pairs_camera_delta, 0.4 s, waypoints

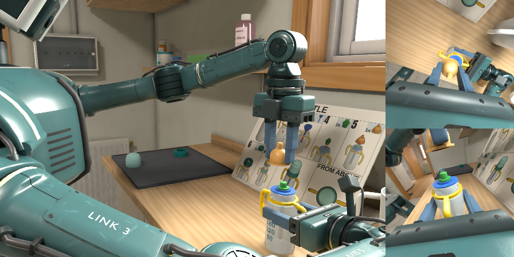R 179 164 616, -50 -8 86, 86 -10 49, 59. L 175 52 614, 0 98 19, 63 15 -76, 35. Base. Camera 1244, 0 -98 -19

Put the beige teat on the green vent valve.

R: position x=+0 y=+0 z=+0 rotation rx=-0.1 ry=+0.0 rz=+0.0 grip=-13 | L: position x=+8 y=+19 z=-16 rotation rx=-0.1 ry=+0.2 rz=-0.4 grip=-6 | base forward=+0 left=+0 turn_left=+0.0
